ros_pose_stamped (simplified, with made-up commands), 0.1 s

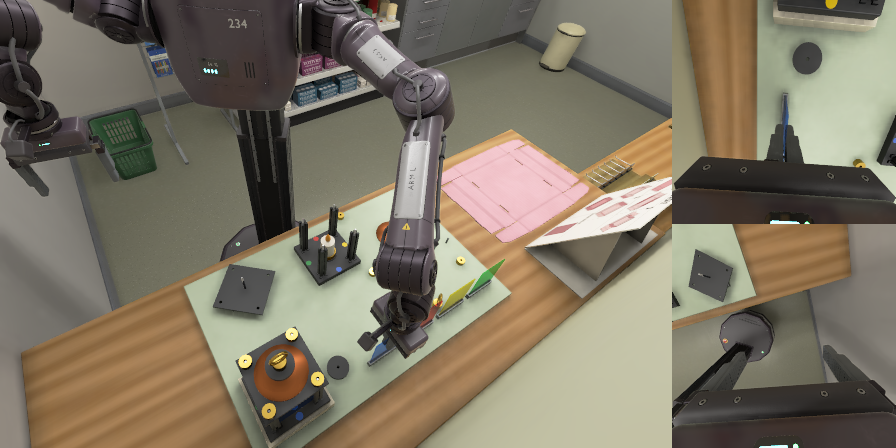R 403 -247 322, 0 0 -100, 41 -91 0, 110. L 599 378 95, 0 0 -100, -82 -57 0, 2. Base. Camera 867 232 818, -62 3 -78, -3 100 6
right_pose: {position: {x: 0.4029, y: -0.2473, z: 0.3224}, orientation: {x: 0.978, y: 0.208, z: 0.002, w: 0.001}}
right_gripper: {position: 0.1100}
left_pose: {position: {x: 0.5988, y: 0.3783, z: 0.0947}, orientation: {x: -0.885, y: 0.465, z: 0.000, w: 0.001}}
left_gripper: {position: 0.0017}
base: {forward: 0.0000, left: 0.0000, turn_left: 0.000}

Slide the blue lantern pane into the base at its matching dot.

right_pose: {position: {x: 0.4029, y: -0.2473, z: 0.3224}, orientation: {x: 0.978, y: 0.208, z: 0.002, w: 0.000}}
left_pose: {position: {x: 0.5972, y: 0.3779, z: 0.1045}, orientation: {x: -0.885, y: 0.466, z: 0.001, w: 0.000}}
left_gripper: {position: 0.0003}
base: {forward: 0.0000, left: 0.0001, turn_left: 0.000}
